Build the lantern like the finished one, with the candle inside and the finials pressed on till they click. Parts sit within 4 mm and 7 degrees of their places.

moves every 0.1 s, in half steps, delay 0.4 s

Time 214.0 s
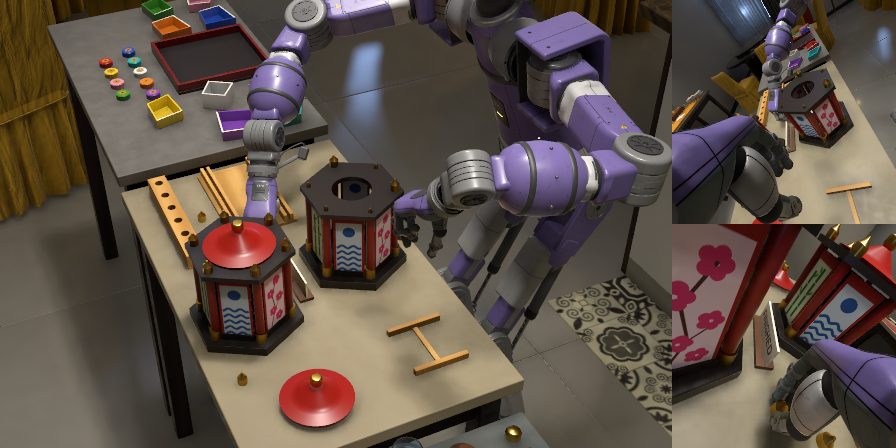C538 R457819650500600500490500400011t515533624i524558626m506559625r490540562e479739737 L530760574500600500570500429032t515477625i524430626m507430626r490460566e614722573

R526396504501496499500t501509498r500501498e503442527
R529396504501494499500r500501498e504446520
R534402507500492500500e507448522
R547406508500490500500e508452524
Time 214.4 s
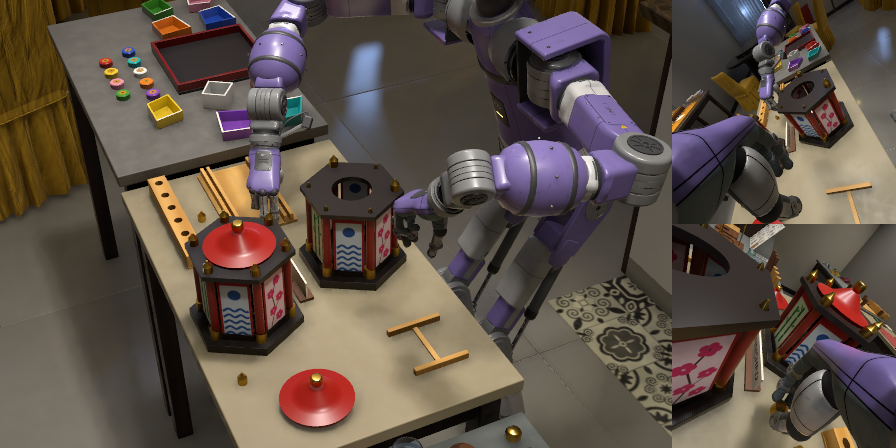C538 R461796651499600500492500400011t515532624i523558625m506558625r490541559e477723743 L530760574500600500570500429032t515477625i524430626m507430626r490460566e614722573

R566420511500488500500m500496498r500501499e510456522
R581442514501486499500e509464519
R596462516501484499500e510470522
R600484518500482497500e507482517
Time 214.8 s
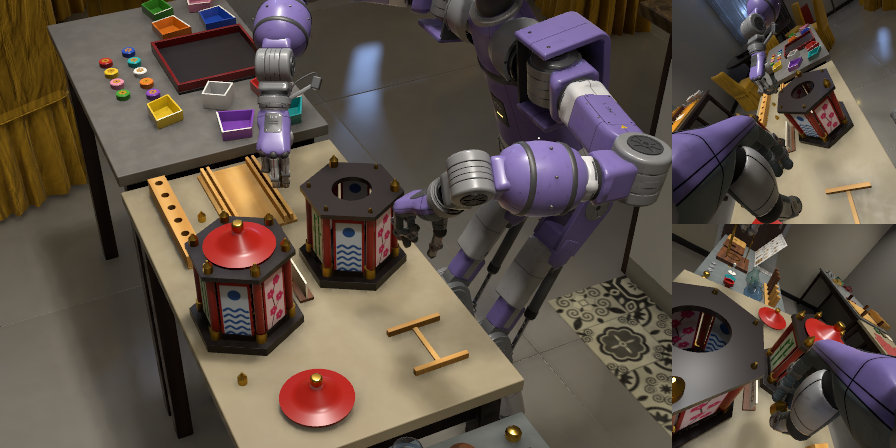C538 R469775652499600500497500400011t515532624i523558625m506558625r490542557e479712748 L530760574500600500570500429032t515477625i524430626m507430626r490460566e614722573

R606496520500480497500e506486511
R606504520501480499500e503490503
R606502517500480500500e503488494
R597510515500482500500e499492489
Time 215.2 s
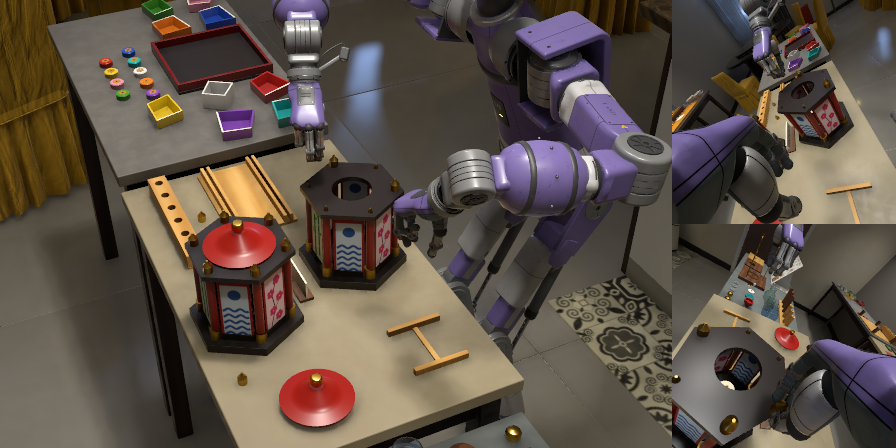C538 R488766655499600500509500400011t515532624i523558625m506558625r490543556e481705752 L530760574500600500570500429032t515477625i524430626m507430626r490460566e614722573

R566526511501488499500e495504488
R526536504e492514488
R507528501
hold
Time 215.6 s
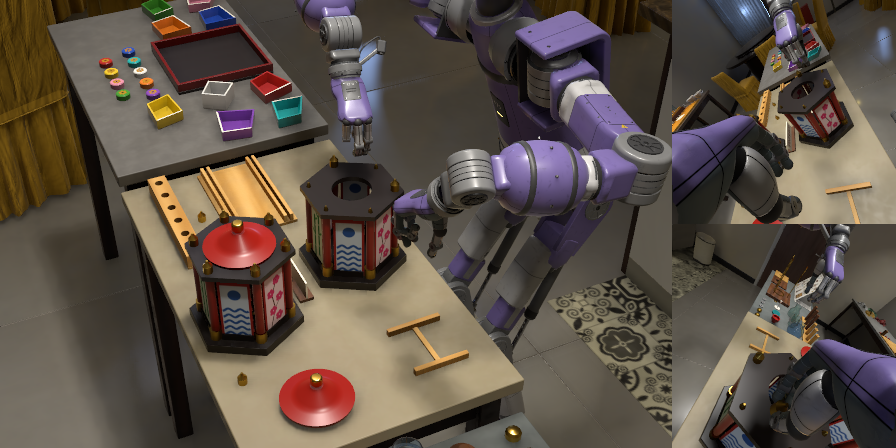C538 R510767659499600500523500403011t515532624i523558625m506558625r490543556e481703752 L530760574500600500570500429032t515477625i524430626m507430626r490460566e614723573

hold
hold
R496504499t500509498
R496510499
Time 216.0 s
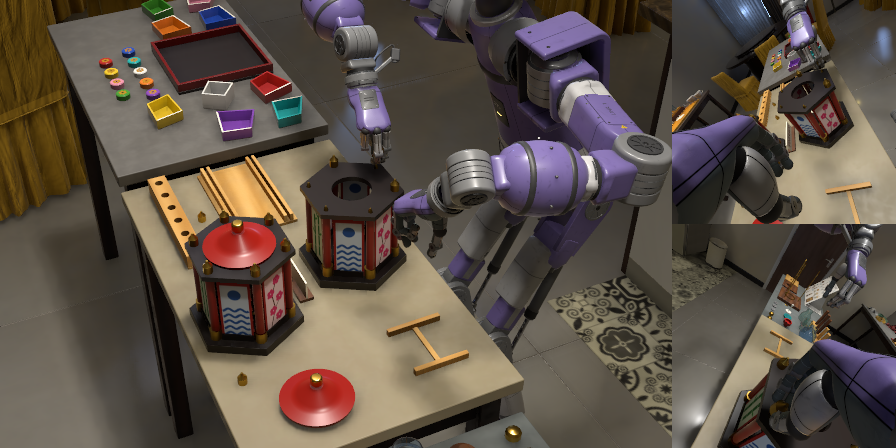C538 R513772660500600501525501403011t515532624i523558625m506558625r490543556e480705750 L530760574500600500570500429032t515477625i524430626m507430626r490460566e614722573

R499516499
R500520500
R500514500
hold
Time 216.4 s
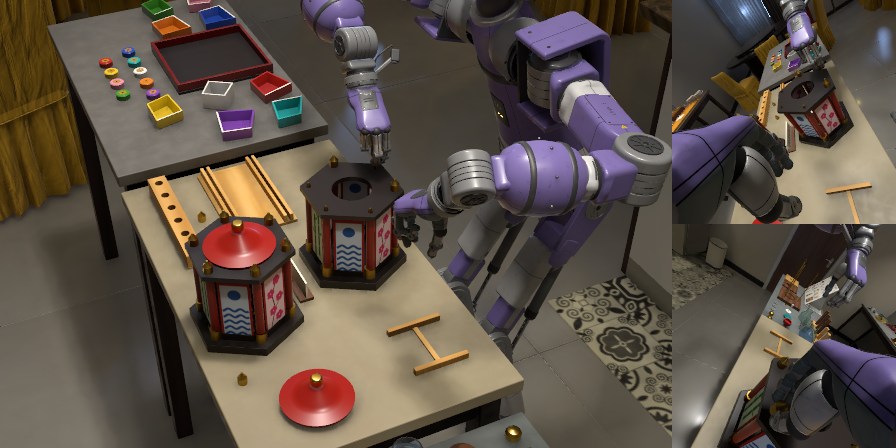C538 R513773660500600501524501403011t515532625i523558625m506558625r490543556e480705750 L530760574500600500570500429032t515477625i524430626m507430626r490460566e614722573

hold
Rt500507498i500497499m500497499
Rt500502500i500499500m500499500
Rt500499500i500501500m500501500
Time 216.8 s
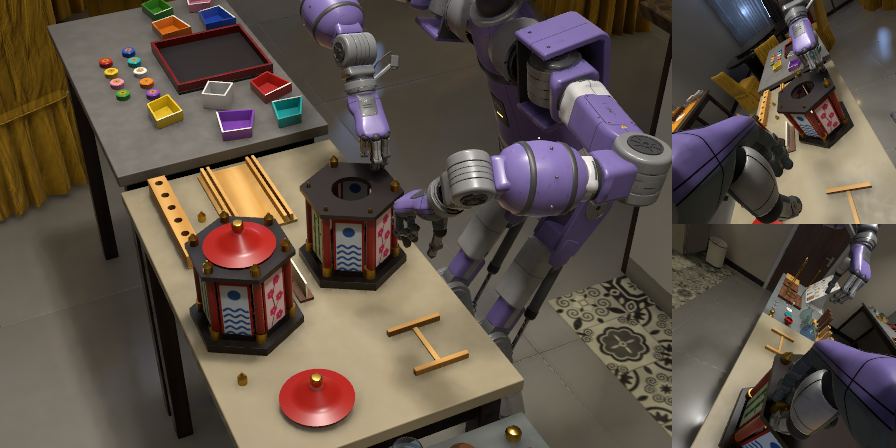C538 R513776660500600501525501403011t515532625i523558625m506558625r490543556e480707749 L530760574500600500570500429032t515477625i524430626m507430626r490460566e614722573

Rt500499500i500501500m500501500
Rt500498500i500502500m500502500
Rt500498500i500503500m500503500
Rt500495500i500507500m500506500r500499501
